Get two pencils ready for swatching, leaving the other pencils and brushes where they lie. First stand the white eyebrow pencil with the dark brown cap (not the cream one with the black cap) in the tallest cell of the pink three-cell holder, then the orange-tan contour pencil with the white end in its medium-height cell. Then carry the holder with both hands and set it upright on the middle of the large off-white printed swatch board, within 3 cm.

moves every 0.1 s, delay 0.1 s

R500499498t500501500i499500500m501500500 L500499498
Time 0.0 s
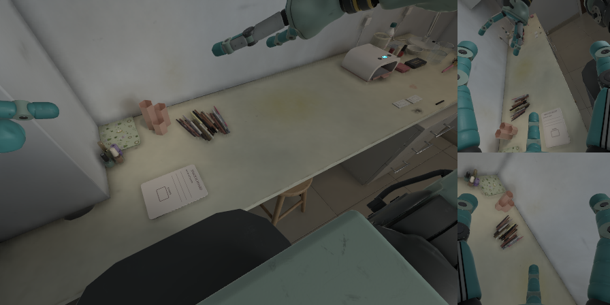C551 R508533346429540558552475582142t500418647i571541647m429541647e619519303 L458522288585527546547502412142t500582647i571459647m429459647e379569265 E472551

R501500501499500501500t500505500i496498500m504498500
R503501505498500503500
R506504512496500508500t500504500i496498500m504498500
R509508520493500512500t500503500i497498500m503498500
R512513527490500516500t500503500i497498500m503498500 L500499499
R515515533488501519500t500503500i497498500m503498500
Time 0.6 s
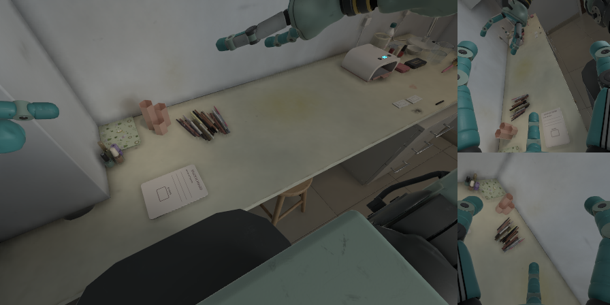C551 R509534349426538556553481583135t500424647i565538647m435538647e621525305 L458522287585527546547502412142t500582647i571459647m429459647e379569265 E472551

R516517536487501521500t500503500i497498500m503498500
R517517537487501522500t500503500i497498500m503498500
R517518538487501522500t500503500i497498500m503498500
R517517538487501522500t500503500i497498500m503498500
R517518538487501523500t500503500i497498500m503498500
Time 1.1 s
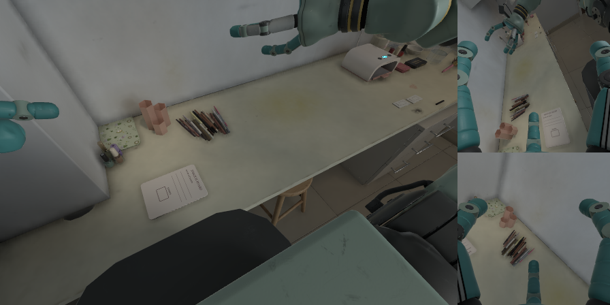C551 R514541363418526551555510583123t500430647i560535647m440535647e624550308 L458522288585527546547502412142t500582647i571459647m429459647e379569265 E472551

R517517538487501523500t500503500i497498500m503498500
R517518538486501523500t500503500i497498500m503498500
R517517538486501522500t500503500i497498500m503498500
R515517535486501522500t500503500i497498500m503498500
R511516532486502522500t500503500i497498500m503498500
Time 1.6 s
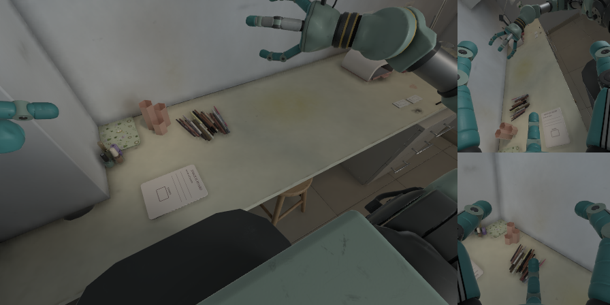C551 R521548378413509548547541578113t500435647i556532647m444532647e623566307 L458522287585527546547502412142t500582647i571459647m429459647e379569265 E472551

R505516525486503521500t500503500i497498500m503498500
R500515519485504520500t500503500i497498500m503498500
R494515513484505520500t500503500i497498500m503498500e492516504
R491514509483505519500t500503500i496498500m504498500e498501503
R488514506483506519500t500503500i496498500m504498500
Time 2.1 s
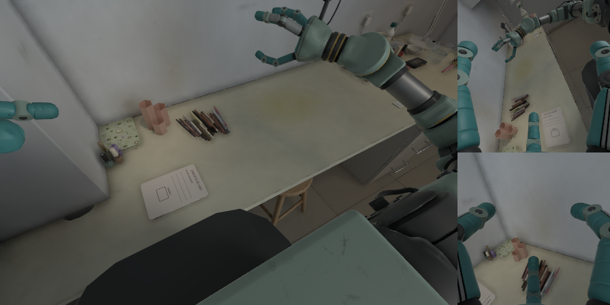C551 R523554389414494551535567565103t500439647i551529647m449529647e619579309 L458522287585527546547502412142t500582647i571459647m429459647e379569265 E472551

R487513505483506519500t500503500i496498500m504498500
R489514506483506518500t500503500i496498500m504498500
R492515508482507517500t500503500i496498500m504498500
R495518511480507515500t500503500i496498500m504498500
R496520513479508514500t500504500i496498500m504498500
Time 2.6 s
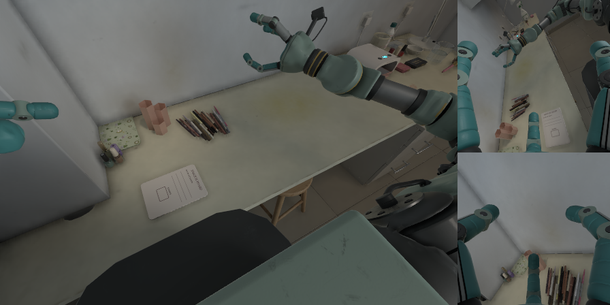C551 R518560393421486560519587545091t500444647i546526647m454526647e619569312 L458522287585527546547502412142t500582647i571459647m429459647e379569265 E472551

R497521515478507513500i496498500m504498500
R496521516478507512500t500504500i496498500m504498500
R496520516478507512500t500504500i496498500m504498500
R496520516478507512500t500504500i496497500m504497500
R494520513478508511500t500505500i496497500m504497500
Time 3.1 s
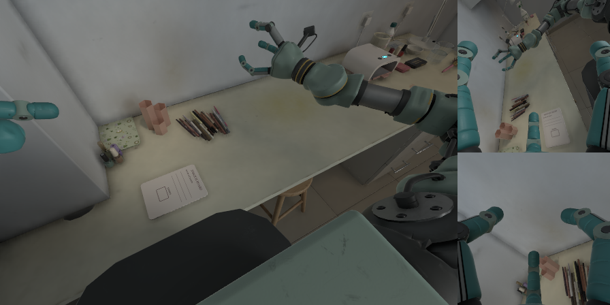C551 R517568399430491570504598517079t500450647i540523647m460523647e616569317 L458522287585527546547502412142t500582647i571459647m429459647e379569265 E472551

R492521510478509510500t500505500i495497500m505497500
R489521506477510509500t500505500i495497500m505497500
R486521502477510509500t500505500i495497500m505497500
R483521499477511508500t500505500i495497500m505497500
R481522497477511507500t500505500i495497500m505497500
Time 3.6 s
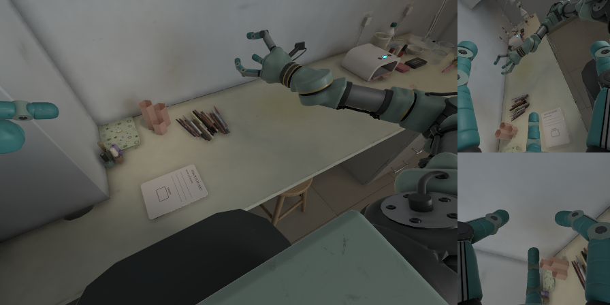C551 R514576404439504579490599487064t500457647i533519647m467519647e611571322 L458522287585527546547502412142t500582647i571459647m429459647e379569265 E472551

R481522496477511507500t500506500i495497500m505497500
R481522496477512506500t500506500i495497500m505497500
R481522496478512506500t500506500i495497500m505497500
R480522496478512506500t500506500i495497500m505497500
R480522496478512507500t500506500i495497500m505497500
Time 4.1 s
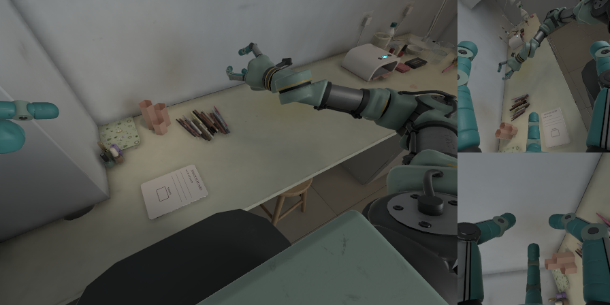C551 R508586404450524583477589461046t500466647i526515647m474515647e603575328 L458522287585527546547502412142t500582647i571459647m429459647e379569265 E472551

R479522496478512507500t500506500i495497500m505497500
R477522496477512506500t500506500i495497500m505497500
R474521496478512505500t500506500i495497500m505497500
R472522495477513504500t500506500i494497500m506497500
R470522495478513503500t500506500i494497500m506497500
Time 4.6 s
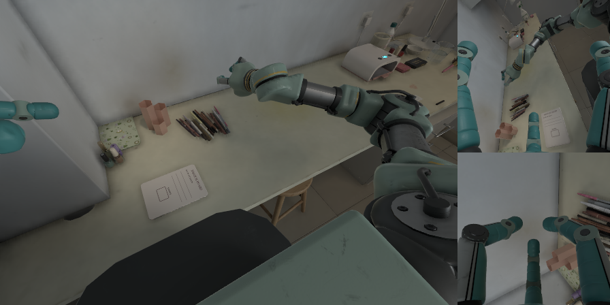C551 R500596403461545580461571441029t500476647i519510647m481510647e590579336 L458522287585527546547502412142t500582647i571459647m429459647e379569265 E472551

R469523495478514503500t500506499i494497499m506497499
R469522495478514503500t500506499i494497499m506497499
R470522493478514503500t500505500i495497500m505497500
R472522491478514503500t500504500i496497500m504497500
R474523488478515503500t500504500i496497500m504497500
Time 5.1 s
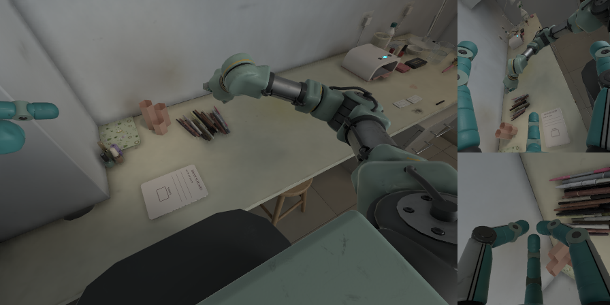C551 R489606401472566570447550431010t500485646i510506647m490506647e572582343 L458522287585527546547502412142t500582647i571459647m429459647e379569265 E472551

R476523485479515503500t500505500i495497500m505497500
R478523483479515503500i495498500m505498500
R479523482479515503500t500505500
R481522482480515503500t500505500
R482520482481514503500t500502499i496498498m504498498
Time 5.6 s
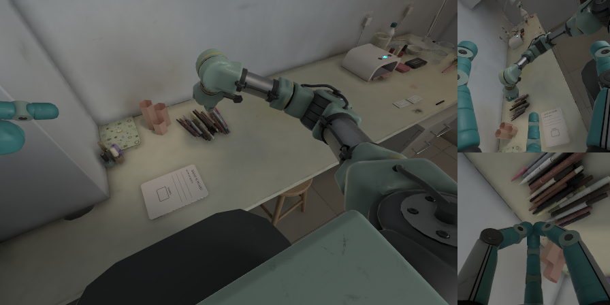C551 R479616395481583553431527433000t500491647i507503648m493503648e557583346 L458522287585527546547502412142t500582647i571459647m429459647e379569265 E472551

R486517485484512502500t500504498i492496496m508496496
R489512488488509502500
R493508492492506501500
Ri493496496m507496496
hold
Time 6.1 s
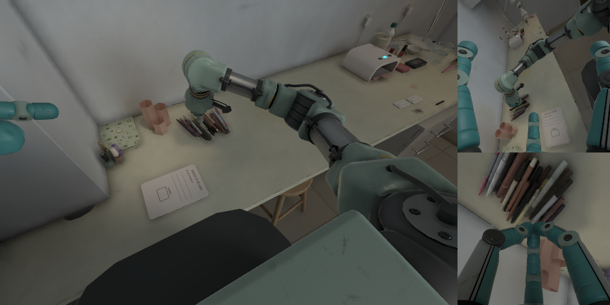C551 R474623390485592537421511440000t500492647i506503648m494503648e548584346 L459522287585527546547502412142t500582647i571459647m429459647e379569265 E472551

hold
hold
hold
Ri494496496m506496496
R501497499
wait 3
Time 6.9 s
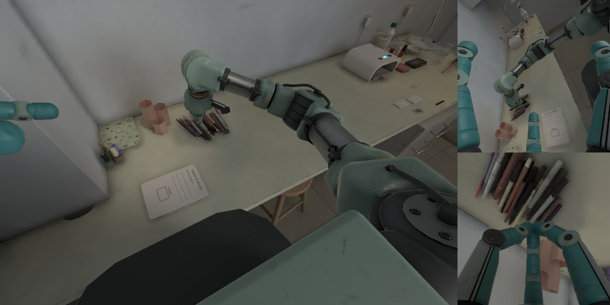C551 R474624389486592536420510441000t500492647i506503648m494503648e548583346 L459522287585526546547502412142t500582647i571459647m429459647e379569265 E472551

R500499500
R495502506
R488506515
R478512528
R470517539
R466521544m505497496
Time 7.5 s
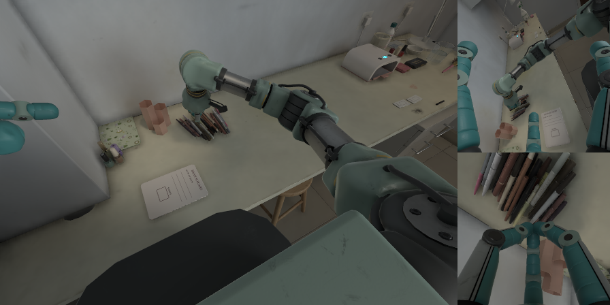C551 R471626393486592535420510441000t500492647i506503648m494503648e543584346 L459522287585527546547502412142t500582647i571459647m429459647e379569265 E472551

R467523543501499500500i495497496
R475525533
R485524521t500504498
R495520508
R502514498
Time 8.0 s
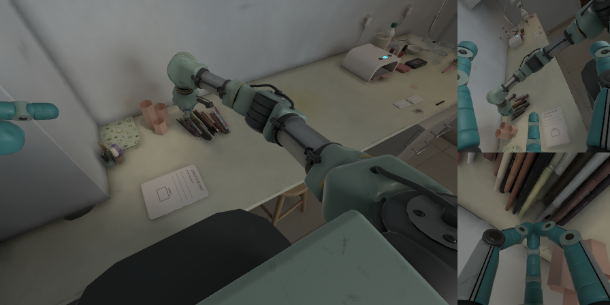C551 R460633409486593535420510440000t500492647i506503647m494503647e524580344 L459520288585526546547502412142t500582647i571459647m429459647e380567266 E472551

R507507491
R511503485
R514500483
R515499480
R515499480
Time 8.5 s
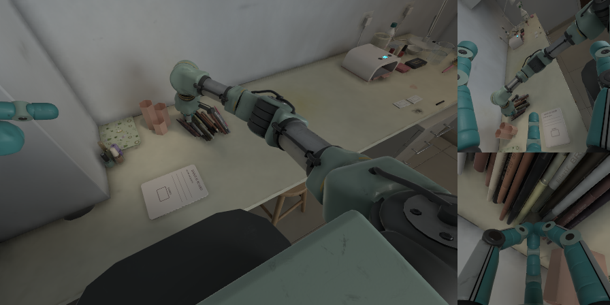C551 R462637407486592536420511440000t500492647i506503647m494503647e528584343 L459520288585526546547502412142t500582647i571459647m429459647e380567266 E472551

R514498480
R513495483
R512491485
R512485484497500499500
R513483481494500498500
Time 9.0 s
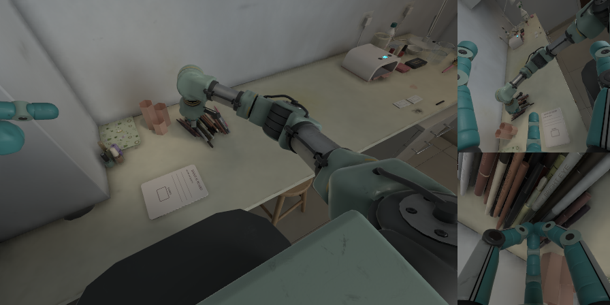C551 R466638399485592536421511440000t500492647i506503647m494503647e536589343 L459522287585526546547502412142t500582647i571459647m429459647e379569265 E472551

R517485475488501496500
R521490468483501493500
R524495463479501491500
R525498462477501491500
R522499466479501492500
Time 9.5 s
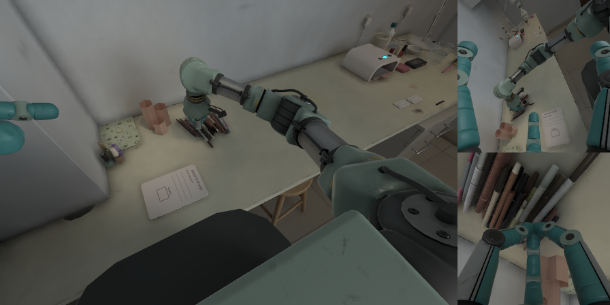C551 R473634389491597522421506440000t500492647i506503647m494503647e541586345 L459522287585526546547502412142t500582647i571459647m429459647e379569265 E472551

R518499473483501493500
R511499482
R507499490494500497500
hold
hold
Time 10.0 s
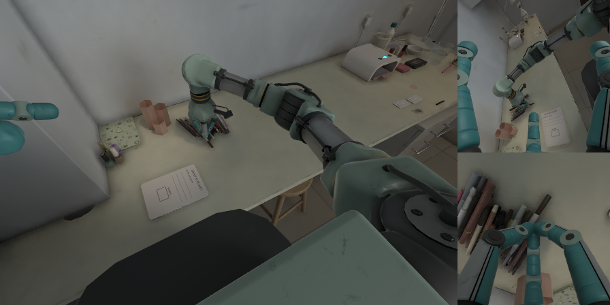C551 R479634379500600501420500440000t500492647i506503647m494503647e542583346 L459522287585526546547502412142t500582647i571459647m429459647e379569265 E472551

Rt500503498
R500498499
R501499498m505497497
R503502493t500500499i499499498m501499498
R506506488t500495499i505503499m495503499
R508512485t500492500i509505500m491505500
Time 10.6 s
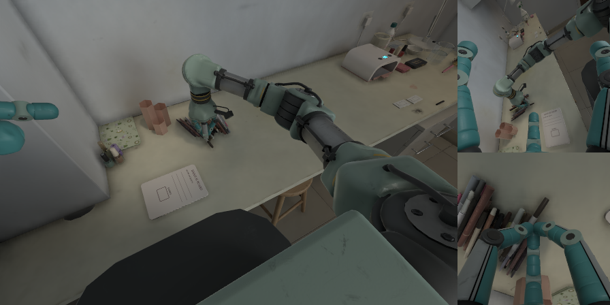C551 R480635378500600500420500440000t500491646i507503646m493503646e543583346 L459522287585526546547502412142t500582647i571459647m429459647e379569265 E472551

R509517485500501501500
R506518489
R504515494
R502510497500500500500
R501506499
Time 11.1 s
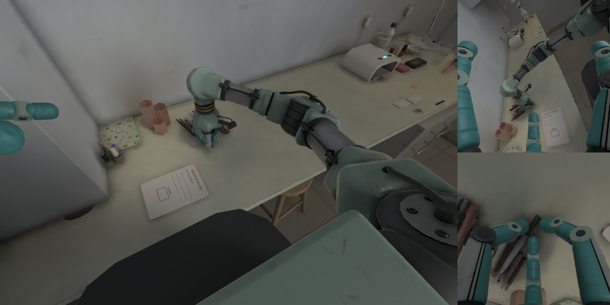C551 R482641374499600500420500440018t500483646i515508647m485508647e547587345 L458522287585527546547502412142t500582647i571459647m429459647e379569265 E472551

Ri499500500m501500500
hold
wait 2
Rt500504500i496498500m505498500
R501500499
Rt500505500i496498500
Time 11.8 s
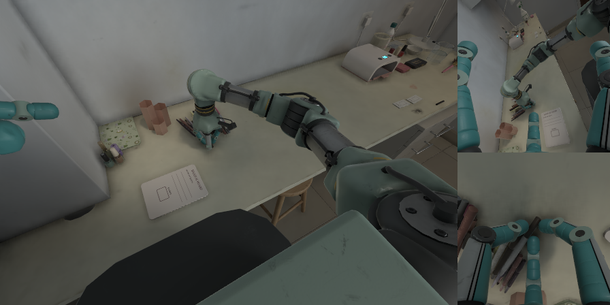C551 R482642374500600500420500440015t500484646i514507646m486508647e547588345 L458522287585526546547502412142t500582647i571459647m429459647e379569265 E472551

R501500498t500499500i495498500m505497500
Ri495497500
Ri495497499m505496499
R501500499i495497499m505496499
Rt500503499i498498499m502498499
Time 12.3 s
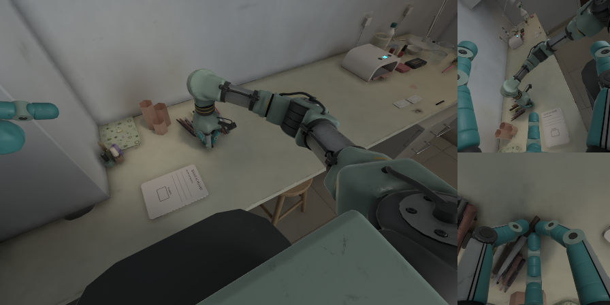C551 R483640374500600500420500440008t500484647i508505647m492505647e547585345 L459520288585526546547502412142t500582647i571459647m429459647e380567266 E472551

Rt500506498i495497497m505497497
hold
R501499499i495497497m505496497
hold
R501498499
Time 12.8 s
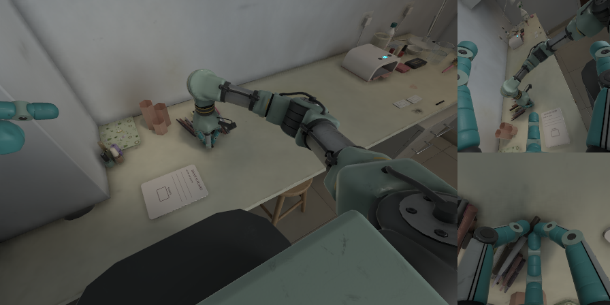C551 R482642374500600500420500440005t500485647i507505646m493505647e547588345 L458522287585526546547502412142t500582647i571459647m429459647e379569265 E472551

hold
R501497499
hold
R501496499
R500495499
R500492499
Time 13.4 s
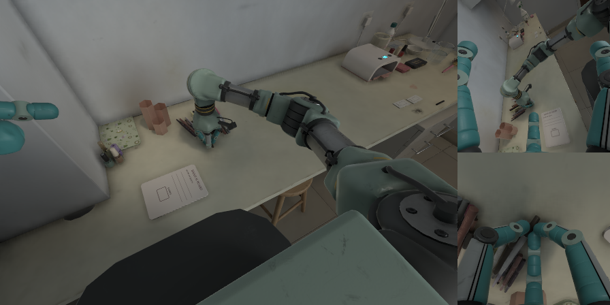C551 R482642373500600500420500440004t500485647i507504646m493505647e547587345 L459522287585527546547502412142t500582647i571459647m429459647e379569265 E472551

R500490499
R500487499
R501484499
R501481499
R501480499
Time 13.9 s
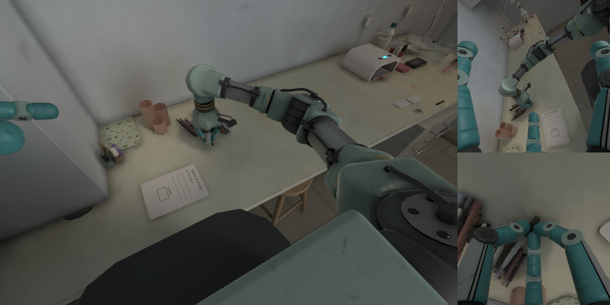C551 R482638373500600500420500440002t500487646i506503646m494503646e547585345 L459522287585526546547502412142t500582647i571459647m429459647e379569265 E472551

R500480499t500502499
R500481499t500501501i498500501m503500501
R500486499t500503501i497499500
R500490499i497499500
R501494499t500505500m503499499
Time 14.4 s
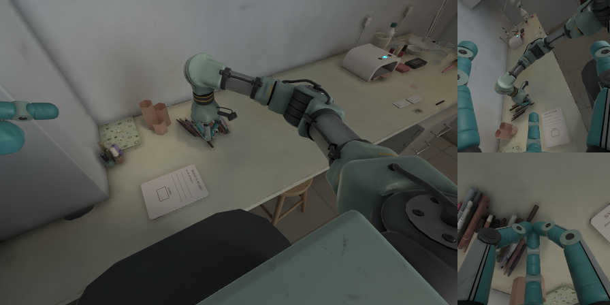C551 R482631373500600500420500440001t500489647i507503647m494503648e547580347 L458522287585526546547502412142t500582647i571459647m429459647e379569265 E472551

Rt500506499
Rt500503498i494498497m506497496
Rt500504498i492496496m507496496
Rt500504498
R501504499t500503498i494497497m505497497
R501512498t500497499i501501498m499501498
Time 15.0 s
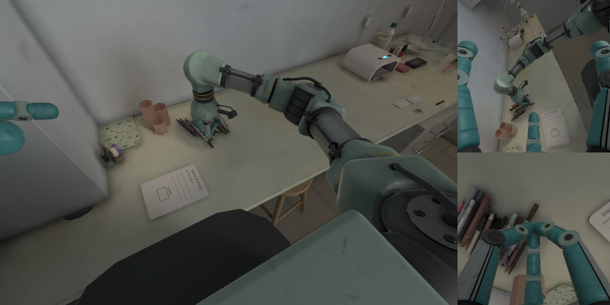C551 R482630373500600500420500440000t500492647i506503648m494503648e548580347 L459522287585527546547502412142t500582647i571459647m429459647e379569265 E472551

R502521498t500492500i507505499m492505499
R502528498t500491500i509506499m491506499
R501527498t500494500
R501523498
R500515499
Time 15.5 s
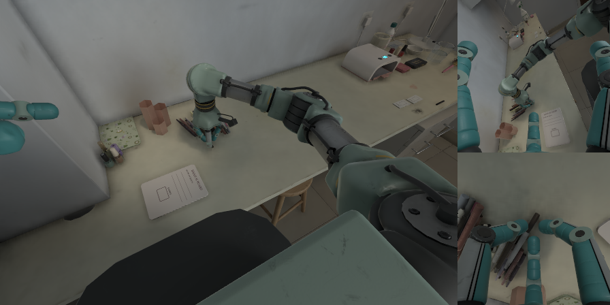C551 R483639373500600500420500440018t500482647i514508646m485508646e548585346 L459522287585527546547502412142t500582647i571459647m429459647e379569265 E472551

R501510499
hold
hold
hold
hold
Rt500504500i497498500m504498500
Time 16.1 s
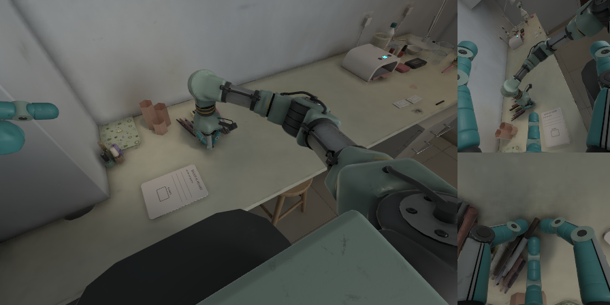C551 R483642373500600500420500440019t500483646i515509646m485509646e547587345 L458522287585526546547502412142t500582647i571459647m429459647e379569265 E472551

R500499498
Rt500504500i496498500m504498500
Rt500499500i496498500m504497500
Ri496498500m504497500
Ri496498500m504497500
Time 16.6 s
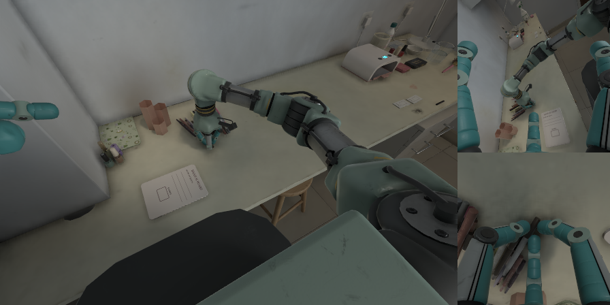C551 R483642373500600500420500440012t500485647i512507646m488507647e547587345 L458522287585527546547502412142t500582647i571459647m429459647e379569265 E472551

Ri496498500m504497500
Ri496498500m505497500
Ri496497500m505497500
Ri499499500m502498499
Rt500505498i495497497m505496496
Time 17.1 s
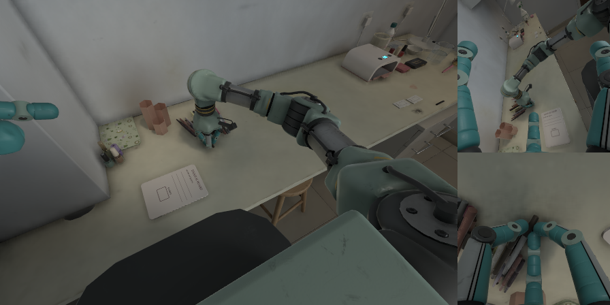C551 R483639374499600500420500440006t500483647i507504647m493505648e548585345 L459520288585526546547502412142t500582647i571459647m429459647e380567266 E472551

Ri495497496m506496496
Rt500506498i495497496
hold
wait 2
R501499499
hold
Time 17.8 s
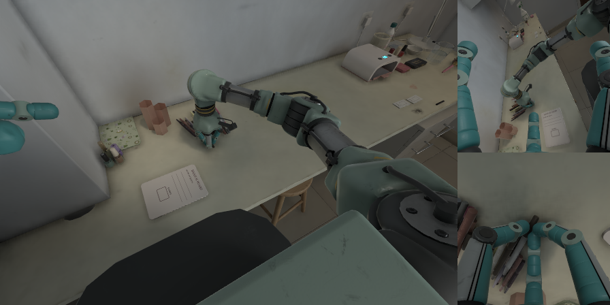C551 R483642373500600500420500440004t500485646i506503646m493504647e547587345 L458522287585526546547502412142t500582647i571459647m429459647e379569265 E472551

R501498499
hold
R501497499
R501496499
R501495499
R500493499
